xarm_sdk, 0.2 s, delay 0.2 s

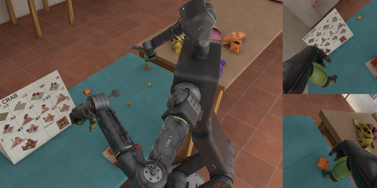R 354 -619 47, 0 0 -100, 7 -100 0, 29, tips 15 16 125, 15 77 125, 7 43 75, -10 40 66, -22 39 60. L 400 287 334, 0 -1 -100, -88 47 0, 25, tips 14 -19 124, 15 -75 125, 6 -43 74, -10 -40 66, -21 -39 60. Base. Camera 29 981 1164, 17 -74 -65, -97 -25 4
right.set_servo_cartesian([354.0, -618.6, 46.8, 179.8, -0.2, 3.8])
right.set_gripper_position(259)
right.move_thumb(15.1, 16.0, 124.7)
right.move_index(14.9, 77.1, 125.5)
right.move_middle(6.5, 43.5, 74.7)
right.move_ring(-9.8, 40.1, 66.0)
right.move_little(-21.6, 38.8, 59.9)
left.set_servo_cartesian([400.1, 287.4, 334.2, -179.8, -0.3, -117.9])
left.set_gripper_position(224)
left.move_thumb(14.4, -18.9, 124.2)
left.move_index(14.8, -74.9, 125.2)
left.move_middle(6.0, -43.5, 74.0)
left.move_ring(-9.6, -40.5, 65.6)
left.move_little(-21.3, -39.1, 59.6)
base.move(0.0, 0.0, 0.0)

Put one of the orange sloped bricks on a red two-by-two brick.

right.set_servo_cartesian([354.7, -619.0, 24.5, 179.9, -0.2, 4.4])
right.set_gripper_position(254)
right.move_thumb(15.2, 16.2, 124.8)
right.move_index(14.9, 77.3, 125.5)
right.move_middle(6.5, 43.5, 74.8)
right.move_ring(-9.9, 40.2, 66.2)
right.move_little(-21.2, 38.8, 60.2)
left.set_servo_cartesian([400.2, 287.3, 334.1, -179.8, -0.3, -117.9])
left.set_gripper_position(221)
left.move_thumb(14.5, -19.1, 124.3)
left.move_index(14.7, -74.5, 125.1)
left.move_middle(5.8, -44.0, 73.5)
left.move_ring(-9.6, -40.4, 65.6)
left.move_little(-21.2, -39.1, 58.9)
base.move(0.2, 0.0, 0.0)
